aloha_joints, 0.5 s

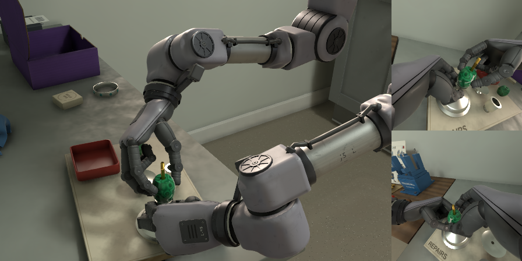R joints 16 -3 86 31 -63 9, 586 -124 104, -1 61 -79, 100 0 0, 30, tips 15 24 124, 22 69 124, 5 70 125, -12 41 58, -27 38 54. L joints 37 -16 35 62 -45 -23, 590 -118 58, -18 -85 -50, -97 22 -3, 16, tips 15 -30 124, 21 -58 125, 5 -64 126, -12 -43 56, -28 -40 51. Torso joints 604. Base. Camera 870 392 562, -48 -71 -52, -83 56 0
[0.637, -0.272, 0.605, 1.083, -0.790, -0.398, 0.17, 0.015, -0.030, 0.124, 0.021, -0.058, 0.125, 0.005, -0.064, 0.126, -0.012, -0.043, 0.056, -0.028, -0.040, 0.051, 0.286, -0.049, 1.501, 0.534, -1.105, 0.150, 0.31, 0.015, 0.024, 0.124, 0.022, 0.069, 0.124, 0.005, 0.070, 0.125, -0.012, 0.041, 0.058, -0.027, 0.038, 0.054, 0.604, 0.000, 0.000, 0.000]

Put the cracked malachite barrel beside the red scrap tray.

[0.633, -0.271, 0.603, 1.075, -0.791, -0.391, 0.01, 0.018, -0.057, 0.114, 0.020, -0.043, 0.119, 0.004, -0.052, 0.122, -0.012, -0.043, 0.056, -0.027, -0.039, 0.051, 0.302, -0.057, 1.647, 0.492, -1.246, 0.238, 0.16, 0.016, 0.040, 0.120, 0.022, 0.062, 0.123, 0.005, 0.062, 0.122, -0.012, 0.043, 0.056, -0.027, 0.039, 0.051, 0.604, 0.000, 0.000, 0.000]
